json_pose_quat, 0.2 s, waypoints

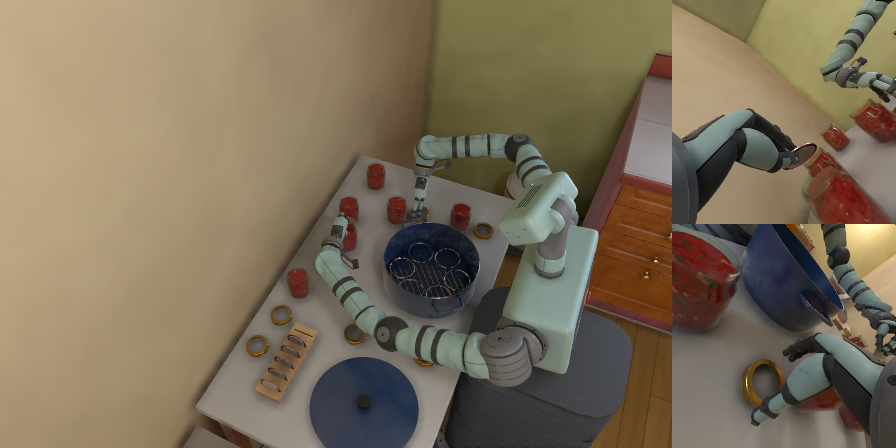R 487 -344 880, 1 0 -100, -12 99 0, 81, tips 13 -7 104, 18 85 105, 3 86 105. L 650 -106 976, 19 -74 -64, -15 63 -77, 0, tips 13 -32 105, 18 -43 105, 3 -44 105. Base. Camera 105 937 2345, 32 -57 -76, -90 -44 -4
{"right": {"position": [0.487, -0.344, 0.880], "rotation": [0.003, -0.061, 0.998, 0.001], "gripper": 0.081, "thumb": [0.013, -0.007, 0.104], "index": [0.018, 0.085, 0.105], "middle": [0.003, 0.086, 0.105]}, "left": {"position": [0.650, -0.106, 0.976], "rotation": [0.055, -0.109, 0.900, -0.419], "gripper": 0.000, "thumb": [0.013, -0.032, 0.105], "index": [0.018, -0.043, 0.105], "middle": [0.003, -0.044, 0.105]}, "base": [0.000, 0.000, 0.000]}

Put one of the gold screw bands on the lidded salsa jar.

{"right": {"position": [0.488, -0.344, 0.880], "rotation": [0.003, -0.060, 0.998, 0.001], "gripper": 0.080, "thumb": [0.013, -0.007, 0.105]}, "left": {"thumb": [0.014, -0.038, 0.103], "index": [0.018, -0.039, 0.104], "middle": [0.003, -0.042, 0.105]}}
